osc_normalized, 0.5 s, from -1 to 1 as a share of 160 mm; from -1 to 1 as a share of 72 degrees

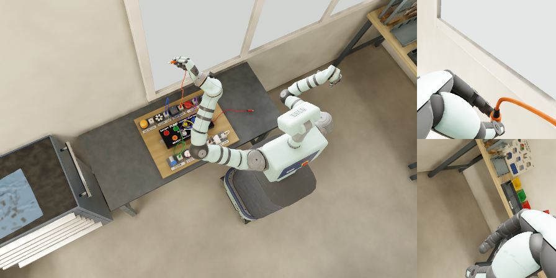R 270 -519 1059, -25 -4 -97, 17 -99 0, 11, tips 13 23 104, 13 55 105, 5 37 62. L 544 413 1535, 77 57 -29, -30 -8 -95, 2, tips 13 -29 105, 13 -49 106, 6 -38 52. Base. Camera -154 722 2694, 26 -22 -94, -47 -88 7

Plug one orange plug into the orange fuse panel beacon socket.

[0.000, 0.000, 0.000, 0.000, 0.000, 0.000, 0.74, 0.000, 0.000, 0.000, 0.000, 0.000, 0.000, 0.000, 0.000, 0.000, 0.000, 0.000, 0.000, 0.000, 0.000, 0.000, 1.00, 0.000, 0.000, 0.000, 0.000, 0.000, 0.000, 0.000, 0.000, 0.000, 0.000, 0.000, 0.000]
